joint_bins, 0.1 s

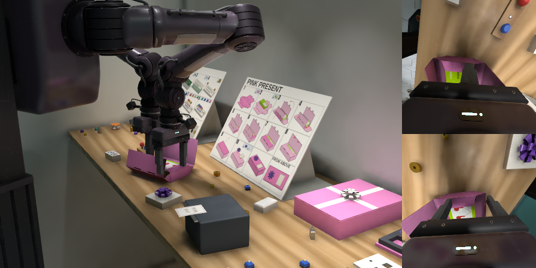R joints 90 39 -117 117 -66 -11 83, 356 -141 826, -2 0 -100, -99 12 2, 84. L joints 94 7 -120 89 -62 9 76, 421 1 825, -8 1 -100, 99 -11 -8, 0. Torso joints 735. Base. Camera -580 -913 1265, 79 56 -27, 57 -82 -2

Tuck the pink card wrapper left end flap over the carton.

127 127 127 131 128 121 131 206 128 128 128 128 128 128 128 0 128 128 128 128
